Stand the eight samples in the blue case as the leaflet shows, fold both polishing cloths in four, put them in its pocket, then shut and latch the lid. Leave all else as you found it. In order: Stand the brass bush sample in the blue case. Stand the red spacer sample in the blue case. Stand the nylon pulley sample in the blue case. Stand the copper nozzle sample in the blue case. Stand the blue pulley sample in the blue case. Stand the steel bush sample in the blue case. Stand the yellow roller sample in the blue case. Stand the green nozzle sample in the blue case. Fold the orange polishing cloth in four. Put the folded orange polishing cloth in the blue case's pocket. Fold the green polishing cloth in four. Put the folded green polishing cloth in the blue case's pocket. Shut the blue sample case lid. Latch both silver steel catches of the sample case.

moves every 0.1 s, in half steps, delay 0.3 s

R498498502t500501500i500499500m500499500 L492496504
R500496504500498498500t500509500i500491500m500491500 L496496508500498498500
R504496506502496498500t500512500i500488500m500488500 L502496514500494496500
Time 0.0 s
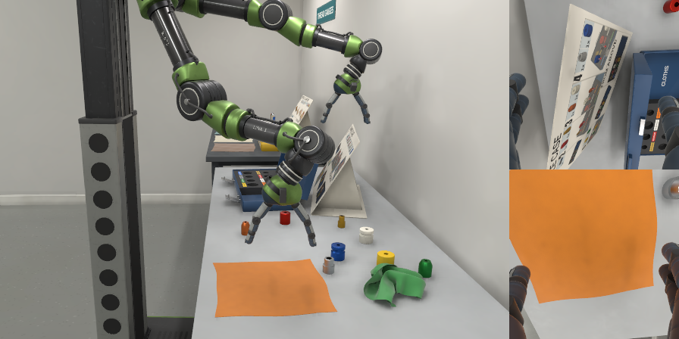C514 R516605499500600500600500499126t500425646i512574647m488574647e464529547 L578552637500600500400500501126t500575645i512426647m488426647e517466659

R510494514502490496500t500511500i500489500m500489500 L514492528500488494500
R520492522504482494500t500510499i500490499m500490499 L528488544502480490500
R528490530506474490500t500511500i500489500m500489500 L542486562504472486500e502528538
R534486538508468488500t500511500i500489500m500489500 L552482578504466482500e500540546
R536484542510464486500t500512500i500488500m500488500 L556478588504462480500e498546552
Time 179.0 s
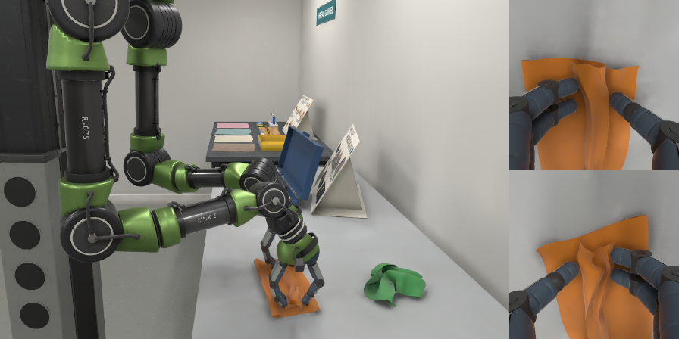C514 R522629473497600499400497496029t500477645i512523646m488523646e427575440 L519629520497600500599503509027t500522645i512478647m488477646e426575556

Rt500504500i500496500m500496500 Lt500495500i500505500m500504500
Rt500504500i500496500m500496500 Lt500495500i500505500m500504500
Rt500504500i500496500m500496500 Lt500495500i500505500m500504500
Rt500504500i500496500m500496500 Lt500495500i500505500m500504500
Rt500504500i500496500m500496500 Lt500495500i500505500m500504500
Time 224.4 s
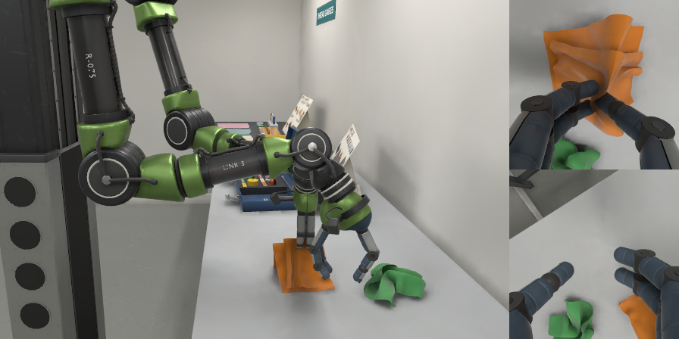C514 R541597442500600500407500536040t500471645i512528647m488528647e438550443 L530608507500600500506500600000t500508645i512496646m488495647e456546537

L490448540502528500500
L488458548500518500500
L488466554500506500500
L488476560500496500500
L488484564500492500500
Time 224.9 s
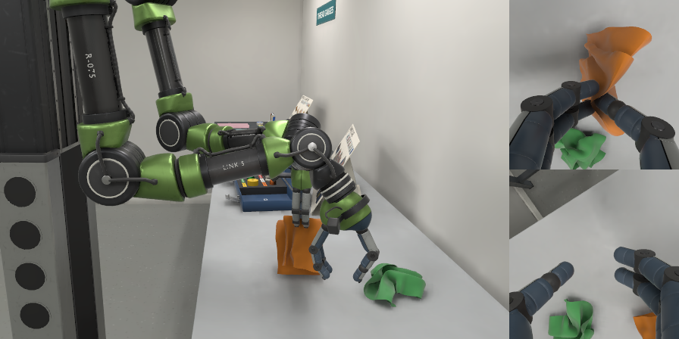C514 R541597442500600500407500536040t500471645i512528647m488528647e438550443 L529597514500600500525500597000t500508645i512496646m488495647e451548542

L488490566500492500500
L488492566500492500500
L488494566502492500500
L488494566502492500500
L488494566502492500500
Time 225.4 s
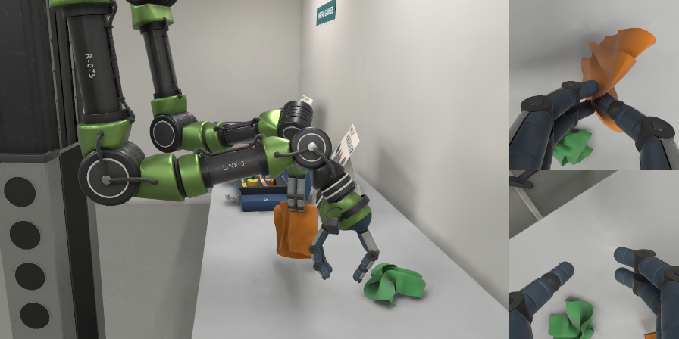C514 R541597442500600500407500536040t500471645i512528647m488528647e438550443 L527593526500600500523500597000t500508645i512496646m488495647e446550547

L488494566500492500500
L488494562
L488496554500494500500
L492496542
L494496528502496500500
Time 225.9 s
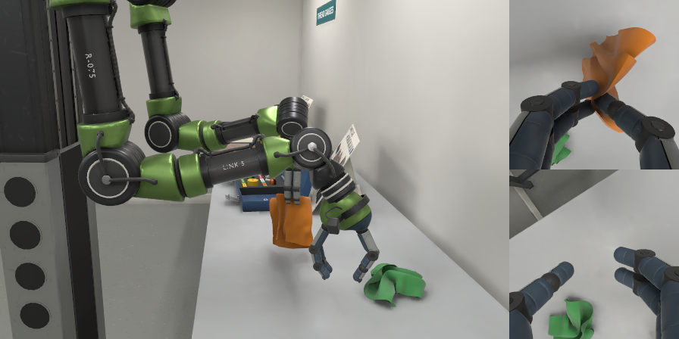C514 R541597442500600500407500536040t500471645i512528647m488528647e438550443 L525592539500600500518500598000t500508645i512496646m488495647e441550550

L496498516
hold
hold
L498498502
hold
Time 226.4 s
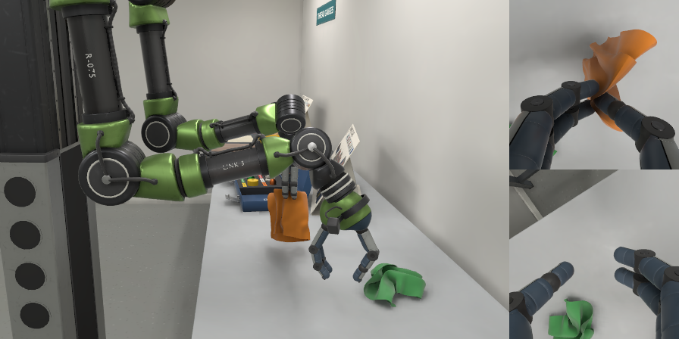C514 R541597442500600500407500536040t500471645i512528647m488528647e438550443 L524591546500600500515500599000t500508645i512496646m488495647e440550551

hold
hold
hold
hold
hold
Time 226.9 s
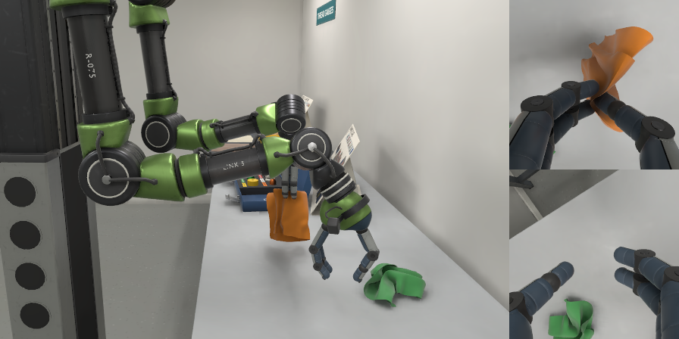C514 R541597442500600500407500536040t500471645i512528647m488528647e438550443 L524591546500600501515500599000t500508645i512496646m488495647e440550551

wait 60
L496498506
L494498516500498498500
L492498534
L490496552500496500500
L488494568500494500500
L484494578500494500500
L482494586500494500500
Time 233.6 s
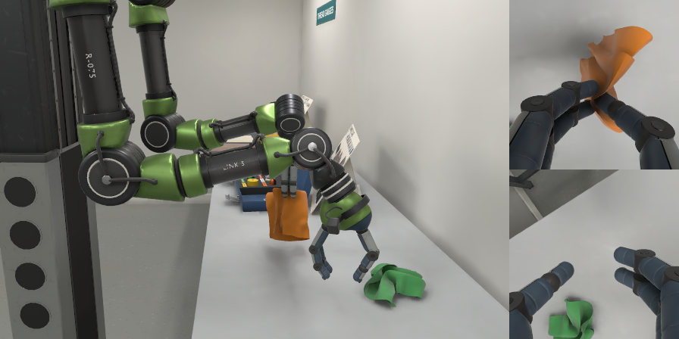C514 R541597442500600500407500536040t500471645i512528647m488528647e438550443 L524591549500600500514500599000t500508645i512496646m488495647e438550551

L482494588500494500500
L482494590500492500500
L484494590502492498500
L484494590502492498500
L482494588502494500500
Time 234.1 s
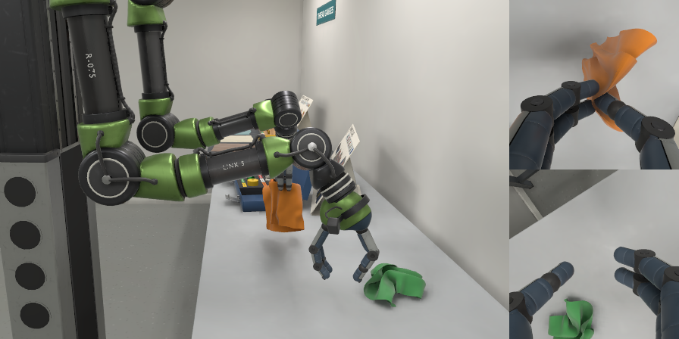C514 R541597442500600500407500536040t500471645i512528647m488528647e438550443 L521590565500600500510500599000t500508645i512496646m488495647e435551553

L482494588502494500500
L482494588502494500500
L484494590502492500500
L482494590500492500500
L484494590500492500500
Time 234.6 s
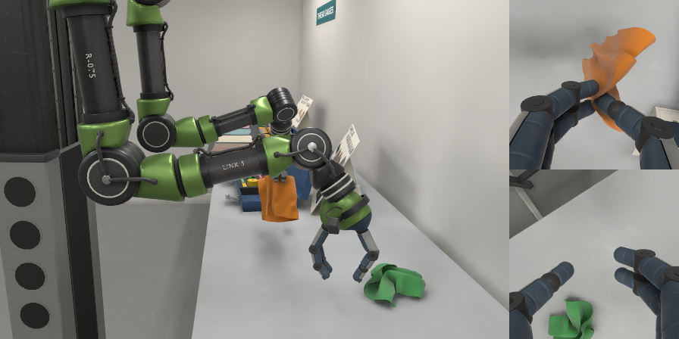C514 R541597442500600500407500536040t500471645i512528647m488528647e438550443 L519589583500600500505500600000t500508645i512496646m488495647e434551553

L484494590
L486494590502494498500
L484496590502492498500
L486496590
L486496590502494500500
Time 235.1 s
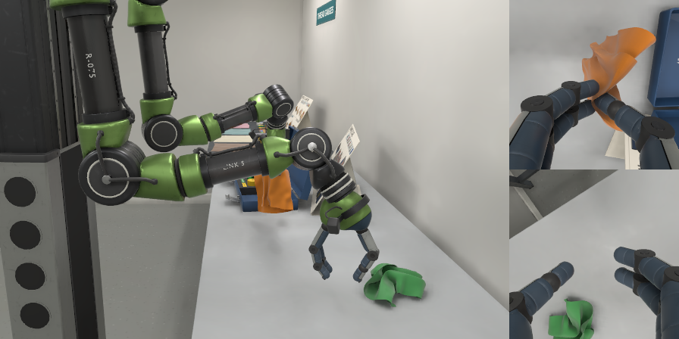C514 R541597442500600500407500536040t500471645i512528647m488528647e438550443 L516588604500600499500501600000t500508645i512496646m488495647e438550554

L488496590
L490498590502496500500
L490498588502496500500
L490498590502496500500
L490498590500496500500
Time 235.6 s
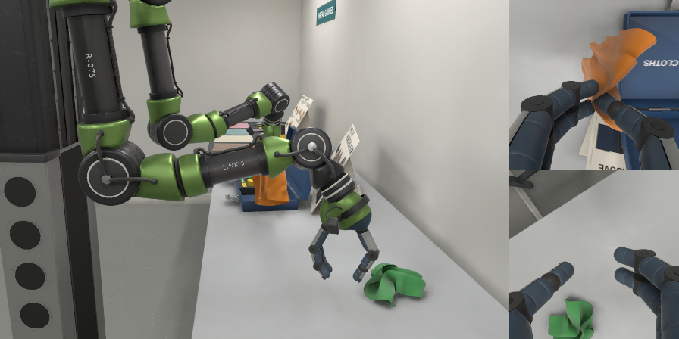C514 R541597442500600500407500536040t500471645i512528647m488528647e438550443 L514588620500600500496500600000t500508645i512496646m488495647e443550559

L490498590500496500500
L490498590500496500500
L490498590502496500500
L490498590502496500500
L492498588502496500500
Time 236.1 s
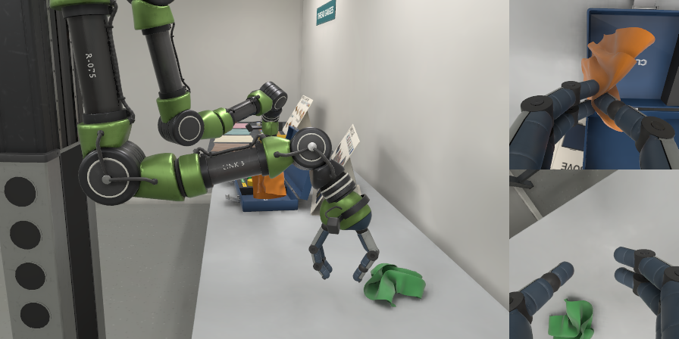C514 R541597442500600500407500536040t500471645i512528647m488528647e438550443 L513588638500600499493501600000t500508645i512496646m488495647e450548567

L492498588502496500500
L492498588502496500500
L490498590502496500500
L490498590502496498500
L492504586500496498500
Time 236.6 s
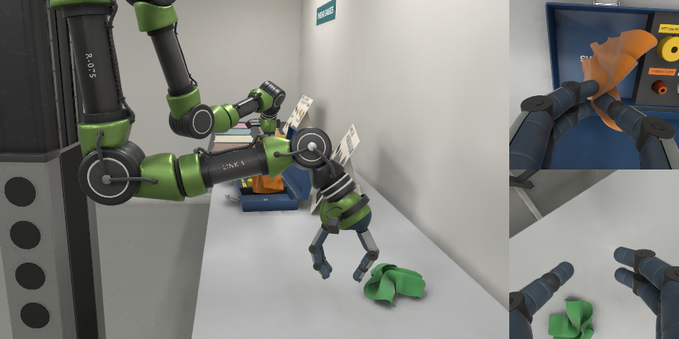C514 R541597442500600500407500536040t500471645i512528647m488528647e438550443 L512588657500600499491501600000t500508645i512496646m488495647e456544578

L492514578500496498500
L494538552
L498558522502498500500
L500572492
L502576470
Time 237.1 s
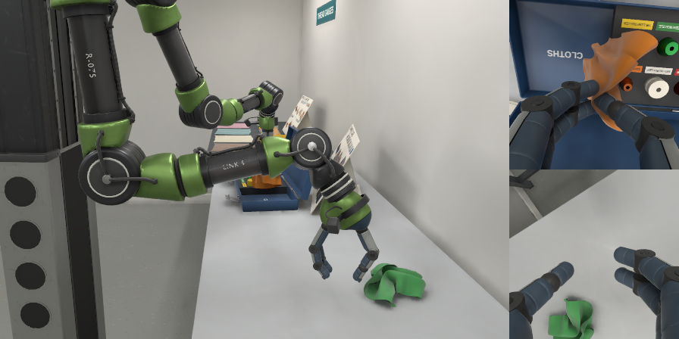C514 R541597442500600500407500536040t500471645i512528647m488528647e438550443 L511590674501600499488501599000t500508645i512496646m488495647e461539589

L504574452
L506568444
L508564438
L506562434
L508560432
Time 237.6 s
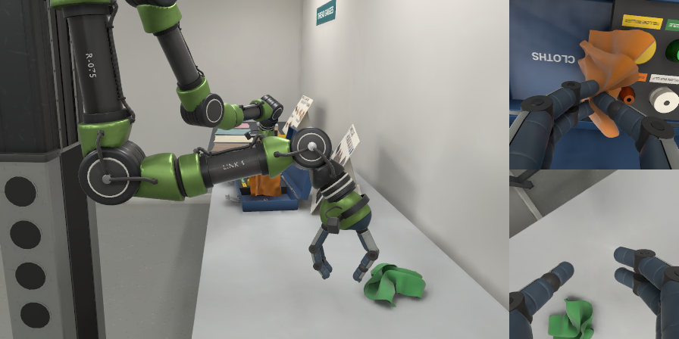C514 R541597442500600500407500536040t500471645i512528647m488528647e438550443 L512604671500600500487500599000t500508645i512496646m488495647e460540586

L508560430
L508556430
L508552428
L506548432
L506542438
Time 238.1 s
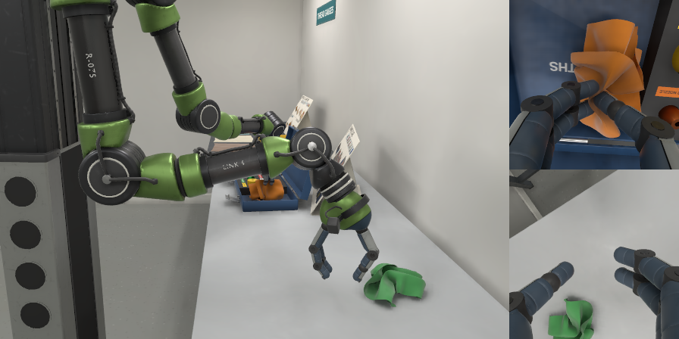C514 R541597442500600500407500536040t500471645i512528647m488528647e438550443 L514617658500600500487500599000t500508645i512496646m488495647e458544578

L504532452
L504520466
L502510480
hold
hold
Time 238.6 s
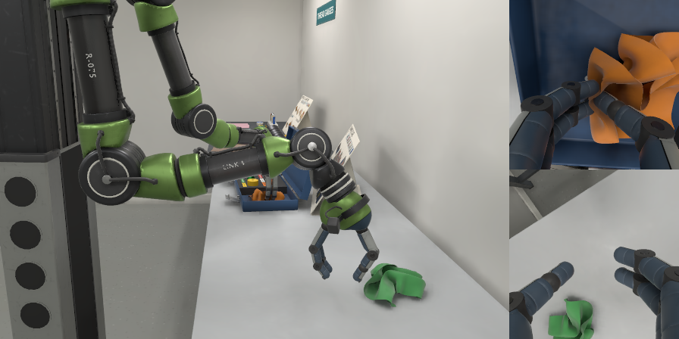C514 R541597442500600500407500536040t500471645i512528647m488528647e438550443 L515626646500600500487500599000t500508645i512496646m488495647e456546573

hold
hold
L498494500
L498486502
L496474508
L496460512
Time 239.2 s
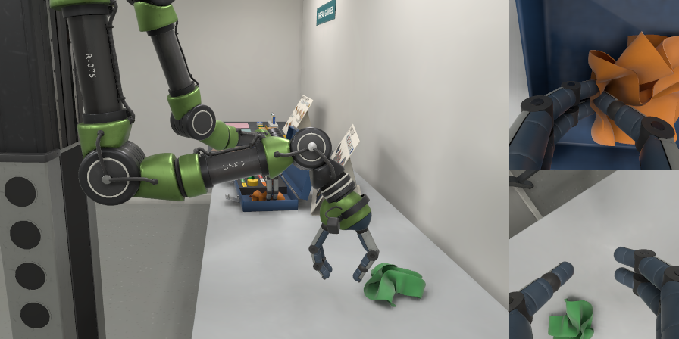C514 R541597442500600500407500536040t500471645i512528647m488528647e438550443 L515627645500600500487500599000t500508645i512496646m488495647e455546572

L496448514
L496438516
L496432512
L496428508
L498426502
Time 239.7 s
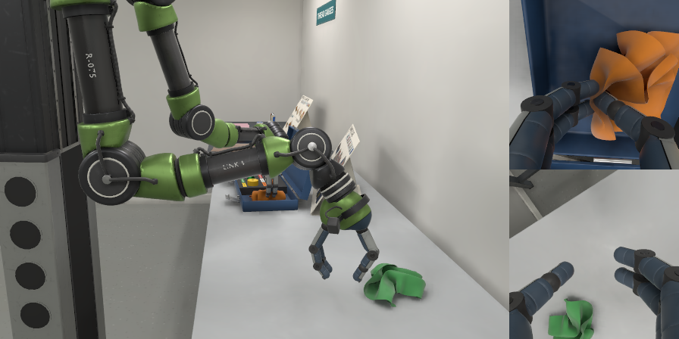C514 R541597442500600500407500536040t500471645i512528647m488528647e438550443 L515619647501600500487500599000t500508645i512496646m488495647e454546572

L498426498
L498428494
L498428490
L500430486
L500432478
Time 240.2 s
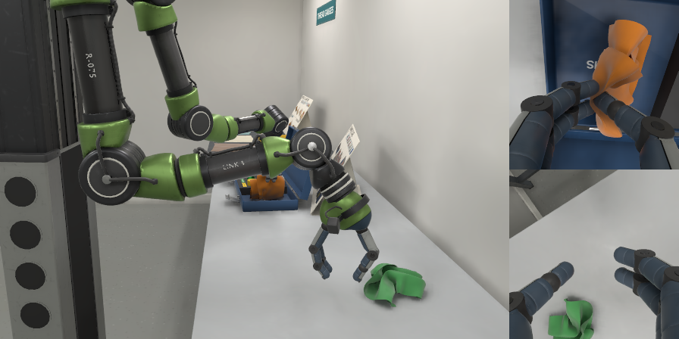C514 R541597442500600500407500536040t500471645i512528647m488528647e438550443 L515605648501600500487500599000t500508645i512496646m488495647e453546571

L502440466
L502450454
L504462448
L504472448
L502482458
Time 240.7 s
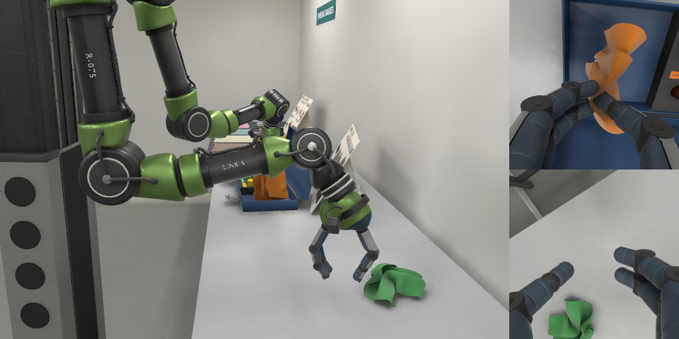C514 R541597442500600500407500536040t500471645i512528647m488528647e438550443 L515593643501600500487500599000t500508645i512496646m488495647e452547569

L500488468
hold
hold
L498498496498500500500
hold
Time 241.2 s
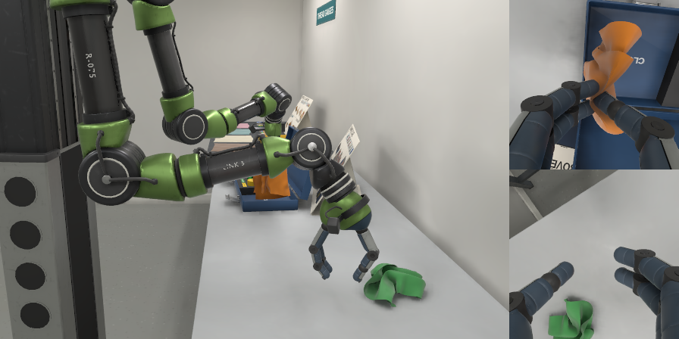C514 R541597442500600500407500536040t500471645i512528647m488528647e438550443 L516589636501600500487500599000t500508645i512496646m488495647e450548566

hold
hold
hold
hold
hold
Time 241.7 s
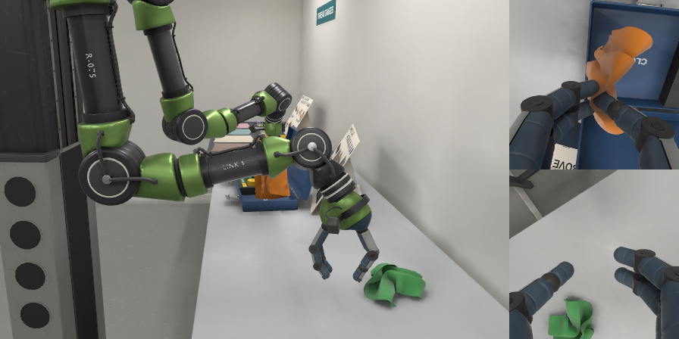C514 R541597442500600500407500536040t500471645i512528647m488528647e438550443 L516589635500600499487501599000t500508645i512496646m488495647e450548566

hold
hold
L498502500
L498508500500498500500
L500518502500496500500
L500530504500492502500
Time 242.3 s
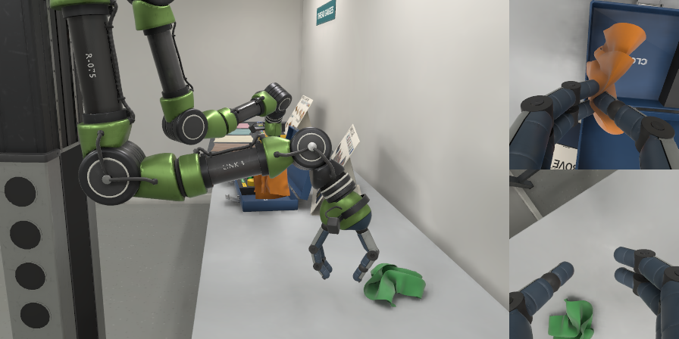C514 R541597442500600500407500536040t500471645i512528647m488528647e438550443 L516589635500600499487501599000t500508645i512496646m488495647e450548566

L500540506502490500500
L500546508502488500500
L498548514502490500500
L496548522500492500500
L494546528500494500500
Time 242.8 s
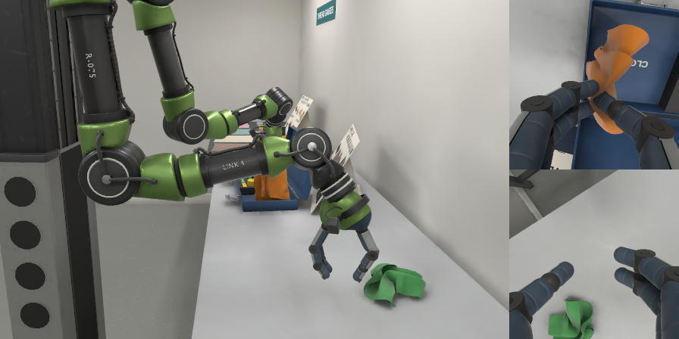C514 R541597442500600500407500536040t500471645i512528647m488528647e438550443 L516594636500600500483500599000t500508645i512496646m488495647e451548567

L494542532500494500500
L492540536
L492540536502496500500
L492540538502496500500
L492540536
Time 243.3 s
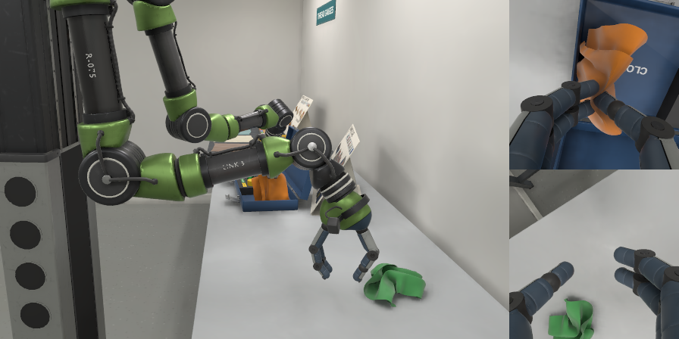C514 R541597442500600500407500536040t500471645i512528647m488528647e438550443 L516604641500600500478500598000t500508645i512496646m488495647e454547570

L492538538500496498500
L492538538500496498500
L492536540
L492534540
L492534540
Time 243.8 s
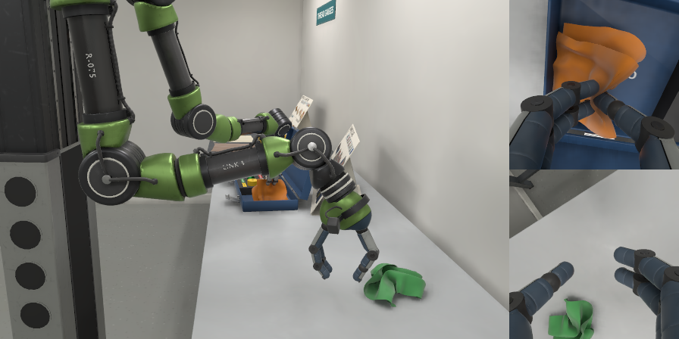C514 R541597442500600500407500536040t500471645i512528647m488528647e438550443 L515612649500600500475500597000t500508645i512496646m488495647e457545575

L492534542
L492534542
L492530542
L492528540
L492524534
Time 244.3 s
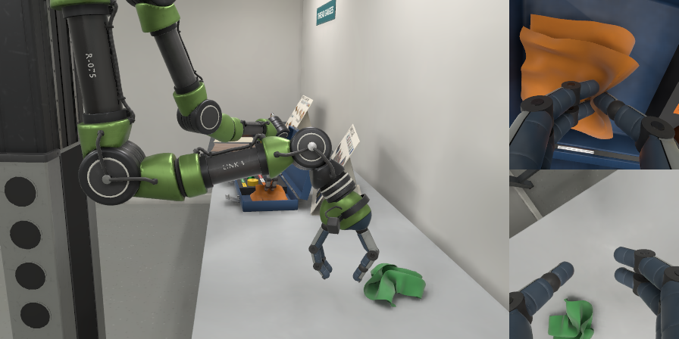C514 R541597442500600500407500536040t500471645i512528647m488528647e438550443 L514620658500600500474500597000t500508645i512496646m488495647e461542581

L494518526
L494512518
hold
hold
hold
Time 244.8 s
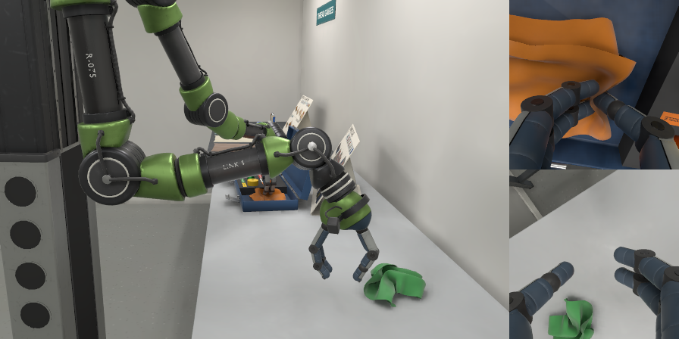C514 R541597442500600500407500536040t500471645i512528647m488528647e438550443 L513626665500600500474500597000t500508645i512496646m488495647e464538588

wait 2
L500494500t500485492i500509495m500510494
L500492500t500498497i500498498m500499498
L500490500t500507500i500490500m500491500
L498490502t500510501i500489501m500490501
L496490504i500489502m500490501
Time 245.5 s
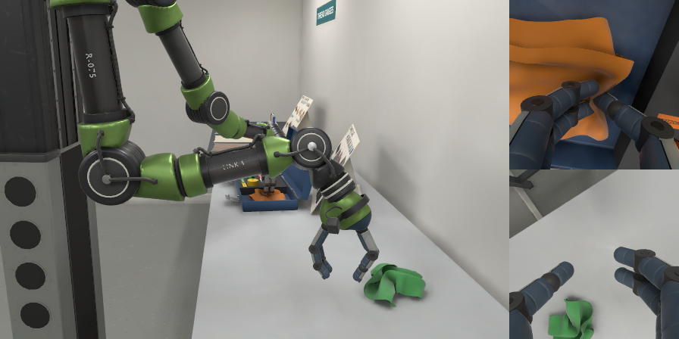C514 R541597442500600500407500536040t500471645i512528647m488528647e438550443 L513626666500600500474500597000t500508645i512496646m488495646e464538589

L496490510t500505501i500495501m500495501
L496490516t500501500m500499500
L494488520
L494486522
L494476522
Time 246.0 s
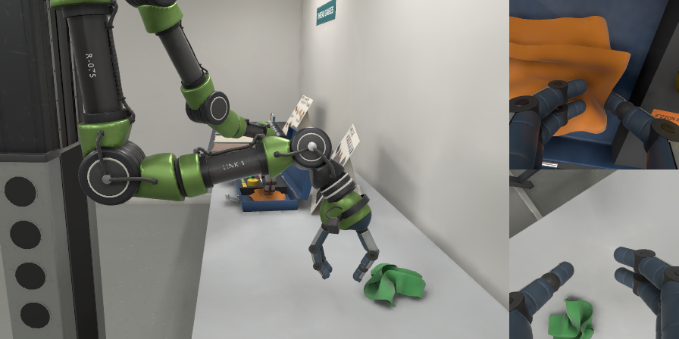C514 R541597442500600500407500536040t500471645i512528647m488528647e438550443 L513625667500600500474500597015t500517646i512484647m488484647e465537589

L496462520
L496444512
L498430502
L498418488500510500500
L498412474500518502500
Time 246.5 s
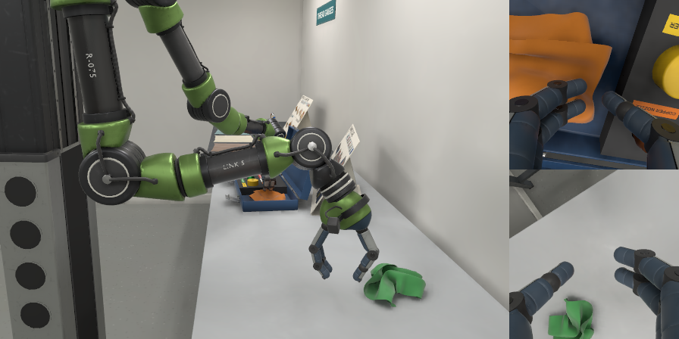C514 R541597442500600500407500536040t500471645i512528647m488528647e438550443 L512620672500600500474500597015t500517645i512484647m488485647e464536591

L500412452500526502500
L504418432500530500500
L508436412500532500500
L514458398500534500500
L518478388500532500500
